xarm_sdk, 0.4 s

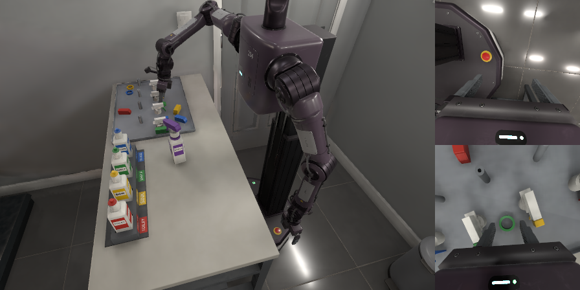R 439 -442 899, 23 -8 -97, -31 -95 0, 53. L -58 280 446, -1 0 -100, 0 100 0, 110. Base. Camera 453 742 1625, -20 -70 -69, -96 27 0
right.set_servo_cartesian([439.2, -441.8, 898.7, 180.0, -14.1, -18.0])
right.set_gripper_position(411)
left.set_servo_cartesian([-58.3, 279.7, 445.5, -179.9, -0.7, 180.0])
left.set_gripper_position(850)
base.move(0.0, 0.0, 0.0)

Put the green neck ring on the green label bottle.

right.set_servo_cartesian([439.0, -442.4, 895.7, 179.9, -14.2, -18.1])
left.set_servo_cartesian([-58.5, 280.0, 445.4, -179.8, -0.7, 180.0])
